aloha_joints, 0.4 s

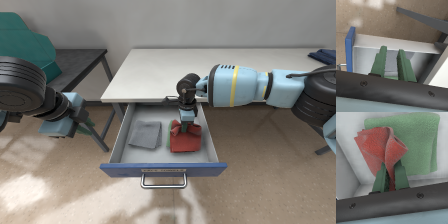R joints 131 17 -109 81 -74 77 -31, 547 -71 756, -13 1 -99, 99 2 -13, 11. L joints 122 62 -76 130 83 -94 -23, 460 263 872, 26 0 -97, 97 1 26, 20. Torso joints 282. Base. Head 0 46. Camera 232 0 1184, 70 0 -72, 0 -100 0
[2.133, 1.087, -1.319, 2.268, 1.447, -1.641, -0.399, 0.19, 2.291, 0.294, -1.907, 1.421, -1.288, 1.346, -0.536, 0.10, 0.282, 0.000, 0.000, 0.000, 0.001, 0.798]

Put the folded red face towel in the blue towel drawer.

[2.132, 1.087, -1.319, 2.267, 1.447, -1.640, -0.399, 0.19, 2.232, 0.233, -1.899, 1.240, -1.259, 1.386, -0.649, 0.05, 0.282, 0.000, 0.000, 0.000, 0.001, 0.799]
